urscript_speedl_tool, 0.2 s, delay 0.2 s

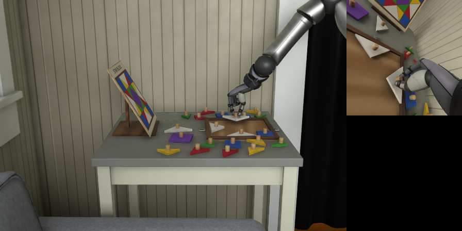R 220 362 1339, 0 100 0, -82 0 58, 3, tips 13 28 105, 13 49 105, 6 38 53, -9 36 47. Base. Camera 406, -1 27 96, 100 2 0

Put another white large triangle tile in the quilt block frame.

speedl(in_tool([-0.011, 0.005, 0.004, 0.01, 0.00, -0.17]), a=5)
rq_move(255)
set_thumb([0.000, 0.000, 0.000])
set_index([0.000, 0.000, 0.000])
set_middle([0.000, 0.000, 0.000])
set_ring([0.000, 0.000, 0.000])
set_base([0.000, 0.000, 0.00])
